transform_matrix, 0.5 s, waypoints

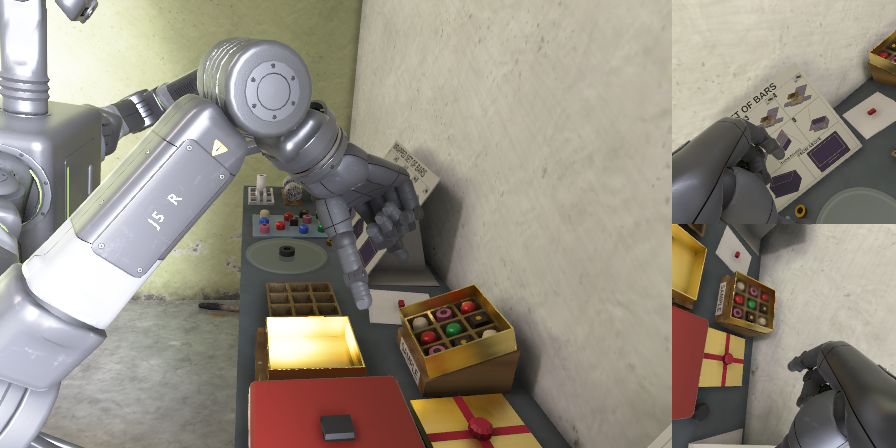R 499 -422 327, 44 -29 -85, 56 83 0, 72, tips 15 -12 123, 16 105 124, 6 44 75, -10 40 66, -21 39 60. L 445 324 283, 23 -13 -96, -95 20 -26, 45, tips 15 -6 125, 15 -88 126, 6 -44 74, -10 -40 66, -22 -39 60. Base. Camera 362 -855 542, 18 92 -35, 98 -16 8
right matrix: -0.706 0.557 0.437 0.499 0.475 0.830 -0.291 -0.422 -0.525 0.003 -0.851 0.327; gripper: 0.072; thumb: 0.015 -0.012 0.123; index: 0.016 0.105 0.124; middle: 0.006 0.044 0.075; ring: -0.010 0.040 0.066; little: -0.021 0.039 0.060
left matrix: -0.227 -0.945 0.234 0.445 -0.971 0.201 -0.131 0.324 0.077 -0.257 -0.963 0.283; gripper: 0.045; thumb: 0.015 -0.006 0.125; index: 0.015 -0.088 0.126; middle: 0.006 -0.044 0.074; ring: -0.010 -0.040 0.066; little: -0.022 -0.039 0.060
base: 0.000 0.000 0.000

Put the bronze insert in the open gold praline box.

right matrix: -0.706 0.557 0.438 0.500 0.475 0.831 -0.290 -0.422 -0.526 0.003 -0.851 0.327; index: 0.016 0.106 0.124; middle: 0.006 0.043 0.075; little: -0.022 0.039 0.061
left matrix: -0.696 -0.673 0.250 0.494 -0.682 0.729 0.061 0.232 -0.223 -0.128 -0.966 0.173; ring: -0.010 -0.041 0.067; little: -0.021 -0.039 0.060
